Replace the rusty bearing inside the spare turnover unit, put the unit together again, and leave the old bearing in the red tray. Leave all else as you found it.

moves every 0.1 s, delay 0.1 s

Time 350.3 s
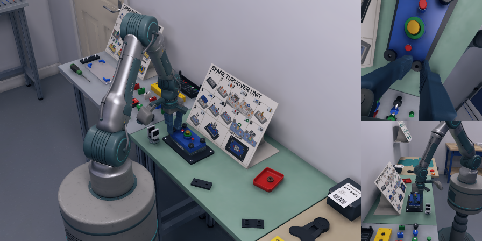C535 R482818687500600499411500454022e460674641

R498498505502559500500
R500498505501559499500
R501498505501559499500
R502498504501560499500
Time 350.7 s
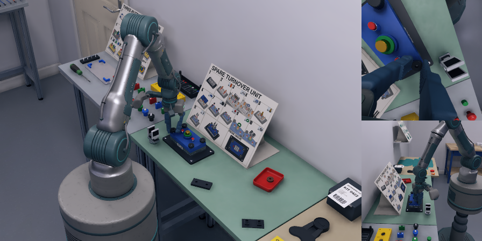C535 R482818690499600499408500540022e460675642

R504498504501560498500
R505498503501559498500
R505498501500559498500
R506498500500559498500
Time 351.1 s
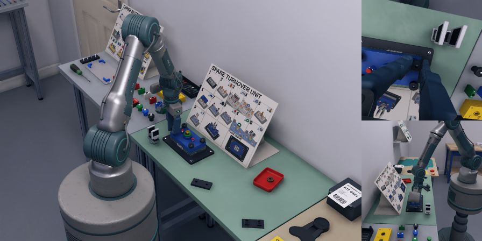C535 R484818691499600500474499597022e461675642

R506498499499559498500
R506498497499560499500
R505498496499560499500
R505498495499559499500
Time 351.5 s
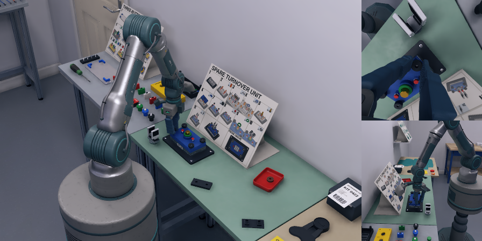C535 R486818691499600501559499581022e462675641

R504498494499559499500
R503498494498556500500
R501498495498535500500
R500498497499512500500
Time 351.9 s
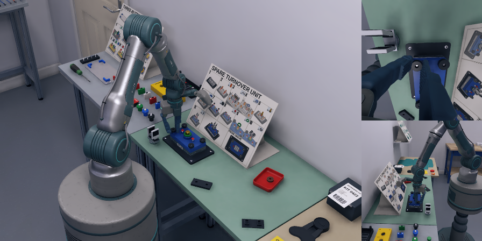C535 R487818689500600501598500519022e462675641

hold
hold
R501498498499500501510
R502498499499496501507
R501497502500475500500
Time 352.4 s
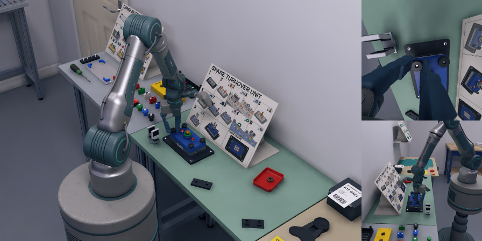C535 R487818689500600500598500518022e463675641

R499496504500453501500
R496495505500442501500
R495495504500440500500
R494495502500440500500
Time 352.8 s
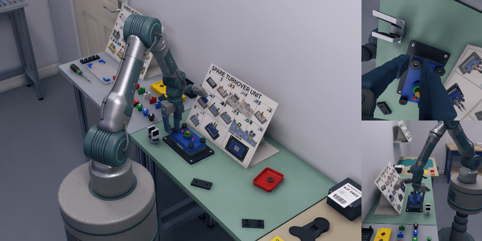C535 R487817691500600500564500577029e461675641

R493495501500440501500
R492497500501440501500
R492498499501441501500
R492499497500441501500
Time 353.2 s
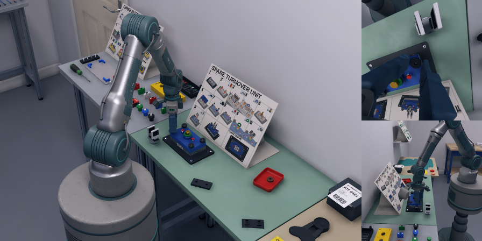C535 R484816692500600500480500598029e459674641

R493498496500440501500
R494498493500440501500
R496499491500441500500
R498499490500441500500
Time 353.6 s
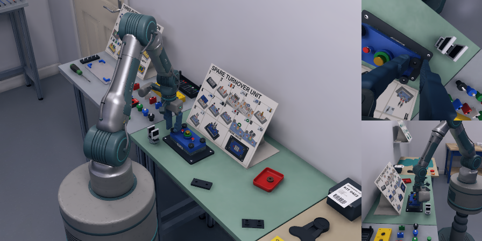C535 R481816690500600500411500545029e458673640

R499499491500440501500
R501499491500440501500
R503499491500441500500
R505498492499441500500
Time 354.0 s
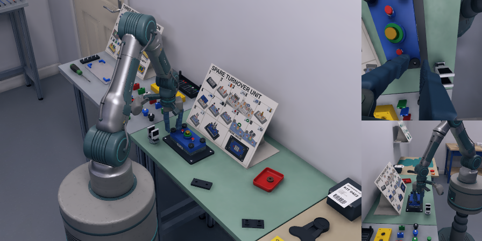C535 R481816687500600501409500459029e459672638

R506499494499440500500
R507502496500440500500
R508505497500441500500
R507504499500441500500
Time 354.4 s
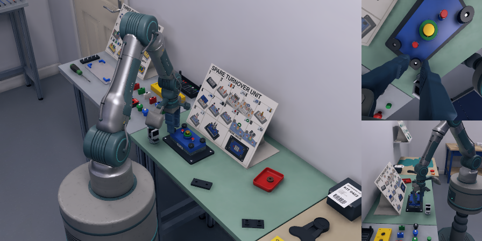C535 R484817685500600500475500403029e461673639

R506503501500444500500
R503501500500465499500
R501499499500488499500
R500498499
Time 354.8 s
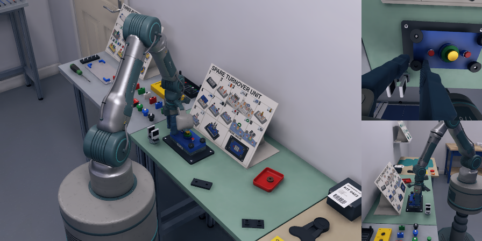C535 R486818686500600500539500408029e462674639

hold
R500499499500500500471
hold
R499499500500504500500
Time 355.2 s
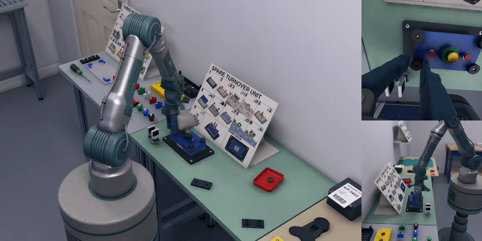C535 R486818686500600500539500408028e462674639

R497499500500525500500
R495499499501548500500
R494499500501558500500
R494499501501560500500
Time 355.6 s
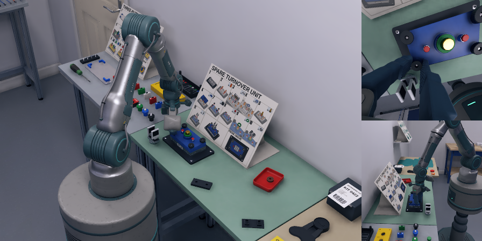C535 R484818686501600499482499402023e461674640

R495499502501560500500
R495499503501560500500
R496499504501560500500
R498499504502559500500
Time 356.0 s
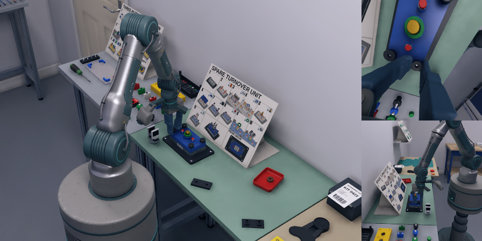C535 R482818687500600499411500454023e460674641

R499499505502559500500
R500499505501560499500
R502499504501560499500
R503499504501559499500
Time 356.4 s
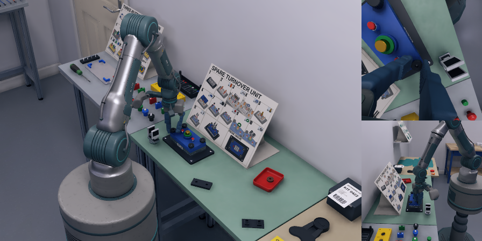C535 R482818690499600499408500540023e460675642

R504499503501559498500
R505499502500559498500
R505499501500559498500
R506499499500560498500
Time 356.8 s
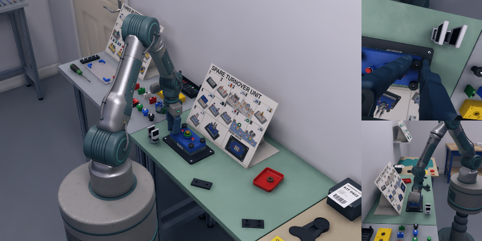C535 R484818691499600500474499596023e461676642

R506499498499560498500
R505499497499559499500
R505499496499559499500
R504499495499560499500
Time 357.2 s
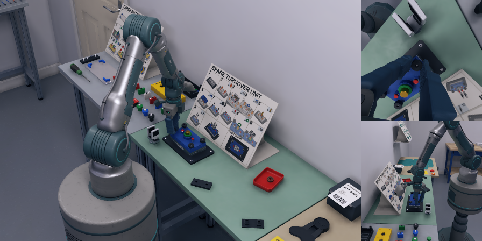C535 R486818691500600501559499581023e462676642

R503499494499560500500
R502499493499555500500
R501499495499534500500
R500499497498513500500
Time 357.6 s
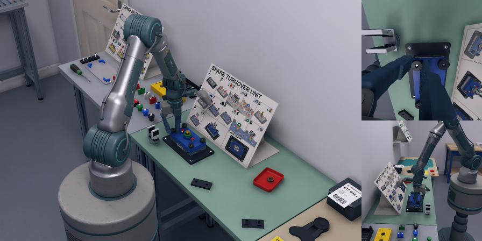C535 R487818689500600501598499520023e462675641

hold
hold
R500499499500499501510
R501498500500495501506
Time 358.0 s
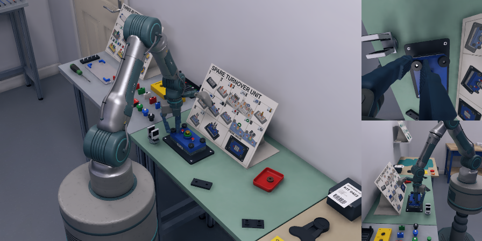C535 R487818689501600500598499518023e462675641

R500497502500475501500
R499496504500453501500
R497495505500442501500
R495494505500440500500
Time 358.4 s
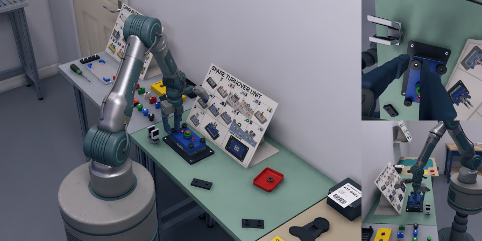C535 R487817691500600500572500569029e462675641

R494495503501440500500
R493495501501440501500
R492496500500441501500
R492498499500441501500
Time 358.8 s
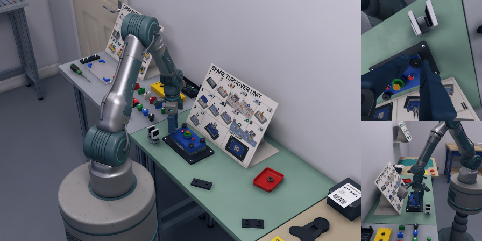C535 R484816692501600500491500600029e460674641

R492499497500440501500
R493499495500440501500
R495498493500441501500
R496498491500441501500
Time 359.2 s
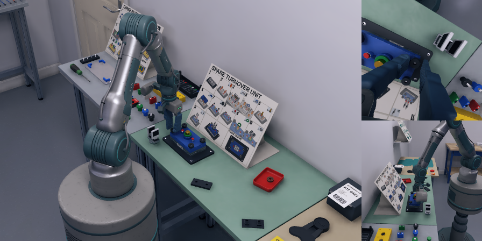C535 R481816691500600500416500555029e458673641

R497499490500441501500
R499499491500440500500
R501499491500440500500
R503499491500441501500
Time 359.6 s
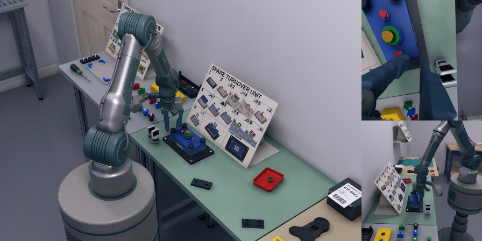C535 R481816687500600500405501469029e458672639

R506499492500441501500
R507499494500440500500
R507502496500440499500
R507504497500440499500
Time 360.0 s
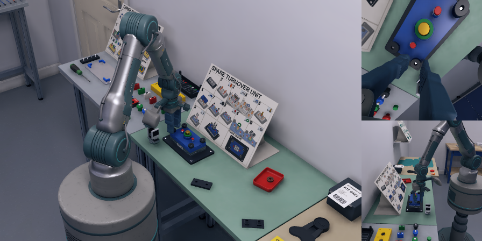C535 R483816685500600501465501406029e460672638

R507505499499441500500
R506503501500445500500
R503501501500465500500
R501499499
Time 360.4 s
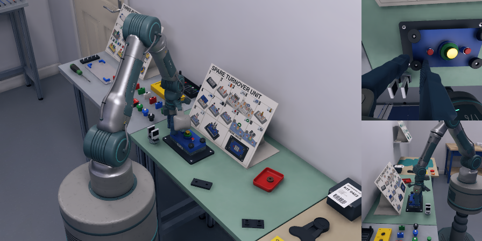C535 R486818686499600500538500407029e462674639

R500499498500499499500
hold
hold
R499498500500500500471
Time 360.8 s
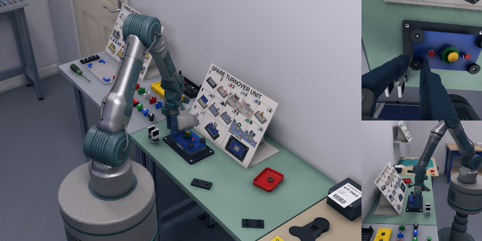C535 R486818686500600500539500408029e462674639

R499498500500504500500
R497499500500525500500
R495499499500547500500
R494499500501558500500
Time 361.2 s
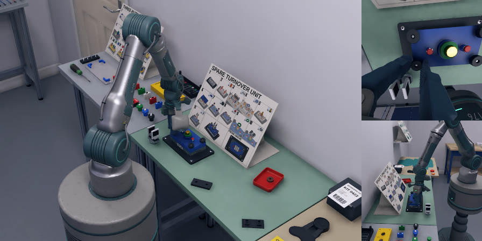C535 R485818686500600499504499400023e461674640

R494499501501560500500
R494499502501560500500
R495499503501560500500
R496499504501559500500
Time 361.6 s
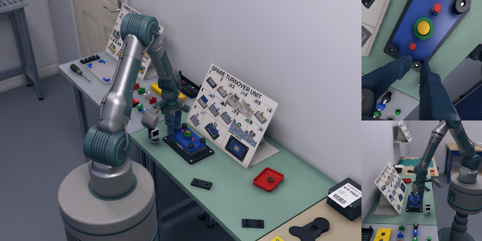C535 R482818687500600499424499435023e460674640

R498499505501559500500
R499499505501559499500
R500499505501560499500
R502499505501560499500
